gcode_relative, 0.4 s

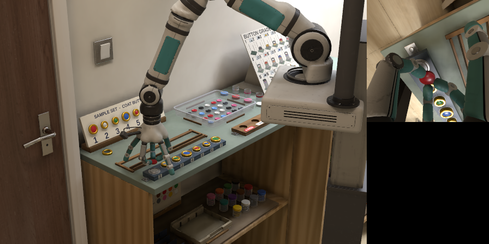R 542 109 47, 0 0 -100, -25 -97 0, 22, tips 0 -19 133, 92 -30 144, 10 15 133, -11 16 133, -96 -31 142. Base. Camera -89 1738 955, 28 -87 -40, -95 -30 -1

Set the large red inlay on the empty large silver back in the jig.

G91 G1 X-6.0 Y10.4 Z-16.3 A-0.1 B0.0 C-4.8 S6.7
